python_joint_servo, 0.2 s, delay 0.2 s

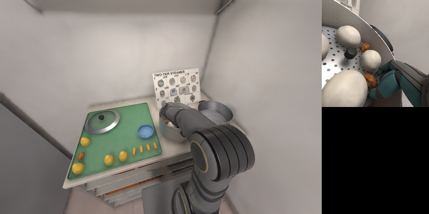R joints 2 0 2 125 -43 63 112, 381 -106 84, 0 0 -100, 1 -100 0, 21, tips 12 16 105, 12 63 106, 6 37 61. Torso joints 437. Base. Camera 21 136 618, 73 -21 -65, -27 -96 0
arm.servo_j([0.034, -0.008, 0.033, 2.182, -0.745, 1.096, 1.956])
arm.gripper.move(0.021)
arm.move_thumb(0.012, 0.016, 0.105)
arm.move_index(0.012, 0.063, 0.106)
arm.move_middle(0.006, 0.037, 0.061)
torso.move(0.437)
base.move(0.000, 0.000, 0.000)

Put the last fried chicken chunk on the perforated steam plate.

arm.servo_j([0.030, -0.094, 0.034, 2.100, -0.695, 1.217, 1.829])
arm.move_thumb(0.013, 0.016, 0.105)
arm.move_middle(0.006, 0.037, 0.062)
